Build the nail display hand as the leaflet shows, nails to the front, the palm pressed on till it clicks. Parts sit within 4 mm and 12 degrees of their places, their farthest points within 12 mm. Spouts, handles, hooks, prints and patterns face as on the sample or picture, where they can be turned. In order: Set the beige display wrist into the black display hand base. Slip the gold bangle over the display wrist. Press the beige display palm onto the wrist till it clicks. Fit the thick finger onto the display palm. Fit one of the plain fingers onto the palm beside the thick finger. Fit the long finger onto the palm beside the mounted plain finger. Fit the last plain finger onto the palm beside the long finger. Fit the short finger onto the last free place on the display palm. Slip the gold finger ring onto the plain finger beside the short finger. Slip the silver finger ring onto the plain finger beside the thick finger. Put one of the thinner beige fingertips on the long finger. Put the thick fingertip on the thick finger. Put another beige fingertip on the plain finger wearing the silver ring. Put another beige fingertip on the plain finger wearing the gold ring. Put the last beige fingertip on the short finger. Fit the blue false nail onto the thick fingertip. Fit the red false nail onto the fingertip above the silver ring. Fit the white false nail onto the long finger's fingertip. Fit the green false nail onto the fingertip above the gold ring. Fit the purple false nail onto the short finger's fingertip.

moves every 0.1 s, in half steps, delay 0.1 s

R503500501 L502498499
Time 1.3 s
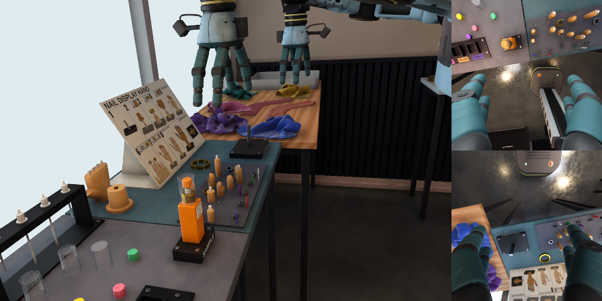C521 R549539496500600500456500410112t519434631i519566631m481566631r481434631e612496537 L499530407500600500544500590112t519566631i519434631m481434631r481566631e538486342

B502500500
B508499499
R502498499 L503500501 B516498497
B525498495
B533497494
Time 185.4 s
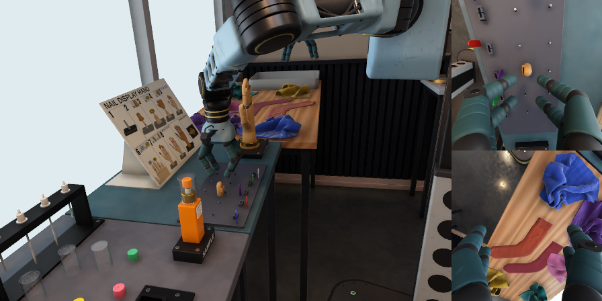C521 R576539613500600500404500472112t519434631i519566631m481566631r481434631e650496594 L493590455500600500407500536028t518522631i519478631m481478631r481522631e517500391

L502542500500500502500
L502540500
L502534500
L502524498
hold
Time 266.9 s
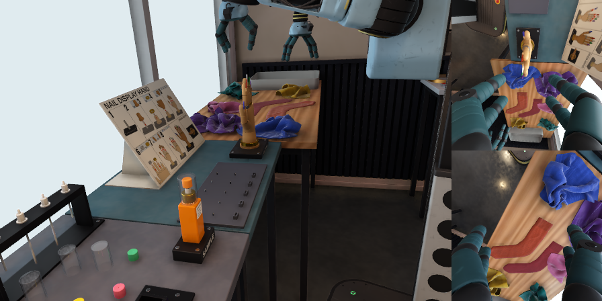C521 R576539613500600500404500472112t519434631i519566631m481566631r481434631e650496594 L510518524511597524403504526060t519539631i519462631m481462631r481538631e511480436

hold
hold
hold
hold
L500500496
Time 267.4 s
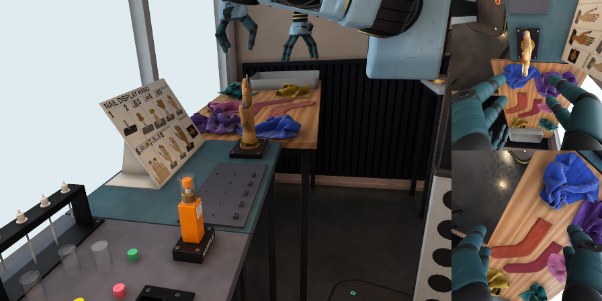C521 R576539613500600500404500472112t519434631i519566631m481566631r481434631e650496594 L510518524511597523403504526060t519539631i519462631m481462631r481538631e511480436

hold
hold
hold
hold
hold
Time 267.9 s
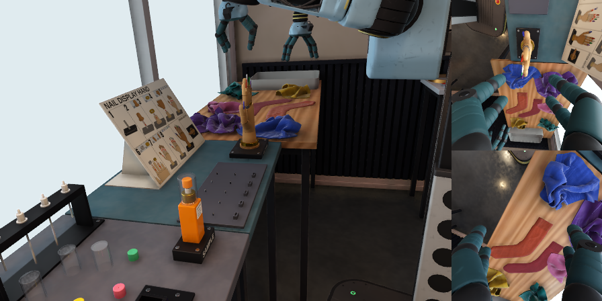C521 R576539613500600500404500472112t519434631i519566631m481566631r481434631e650496594 L510518524511597523403505526060t519539631i519462631m481462631r481538631e511480436

done
